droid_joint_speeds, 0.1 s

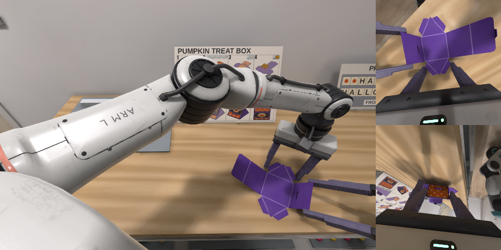R joints 42 53 -51 94 -68 59 99, 482 -130 51, 10 82 -57, -98 -2 -20, 75. L joints 92 -13 -116 39 112 -75 50, 555 -54 27, 0 0 -100, -2 100 0, 81. Torso joints 356. Base. Head 31 43. Camera 141 43 500, 63 38 -68, 52 -86 0

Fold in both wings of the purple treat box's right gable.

[0.00, 0.00, 0.00, 0.00, 0.00, 0.00, 0.00, 0.45, 0.01, 0.01, 0.00, 0.03, 0.00, 0.00, 0.02, 0.37, 0.000, 0.000, 0.000, 0.00, 0.00, 0.00]
